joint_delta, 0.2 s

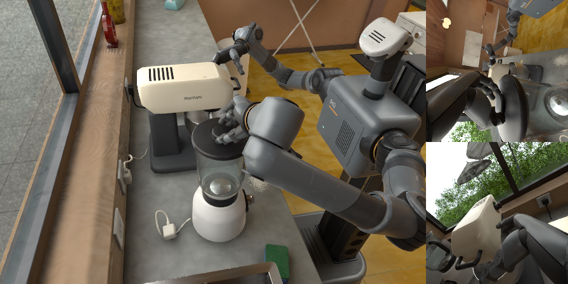R joints 4 58 35 115 -81 71 -123, 470 -263 288, 18 90 -39, 97 -23 -7, 96, tips 17 -13 122, 29 106 123, 6 107 125, -18 107 121. L joints 86 77 -54 74 -37 81 83, 570 178 384, 53 -35 -77, 40 91 -14, 41, tips 13 -20 123, 26 -79 125, 6 -76 125, -14 -43 56. Torso joints 583. Camera 695 694 829, -14 -73 -67, -98 18 1

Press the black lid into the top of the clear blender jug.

R500500501501500500500500 L507501500502497503506501t500501500i500499500m500499500r500499499
